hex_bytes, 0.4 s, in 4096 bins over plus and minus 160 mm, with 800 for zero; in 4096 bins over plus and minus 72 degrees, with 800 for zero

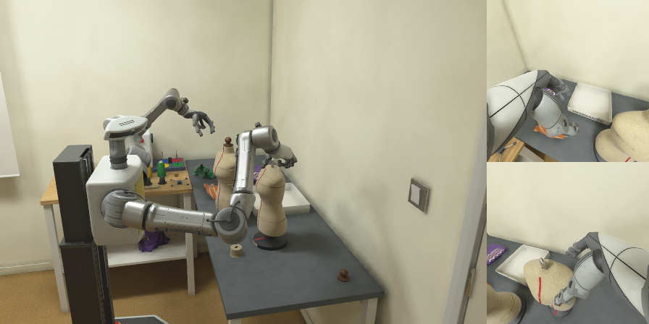R 133 585 1600, -22 80 56, 96 7 29, 91, tips 10 -3 134, 25 103 137, 7 105 135, -10 43 71. L -184 581 2059, 43 82 -37, -64 -1 -77, 59, tips 12 -13 134, 25 -89 136, 7 -88 135, -11 -43 71. Base. Camera 985, 0 34 94, 100 0 0

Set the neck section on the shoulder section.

4BB5238677F97F38043CA7FF82C7FD7FC7C87FC7FF7CC8008008008008048067FF8008008006D3800800800800800800800800800800800800800800800
